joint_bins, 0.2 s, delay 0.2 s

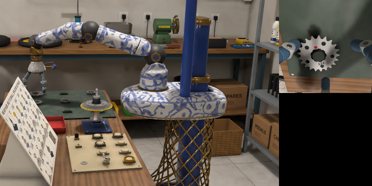R joints 8 66 -35 52 34 70 -100, 638 -230 45, -1 1 -100, 45 89 0, 96, tips 0 -56 147, 48 28 147, -49 28 147. Torso joints 518. Base. Camera 602 2030 689, -22 -93 -28, -98 21 4

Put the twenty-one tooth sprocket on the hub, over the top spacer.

129 129 128 125 128 129 128 173 128 128 128 128 128 128 128 128 128 128 128 128 128
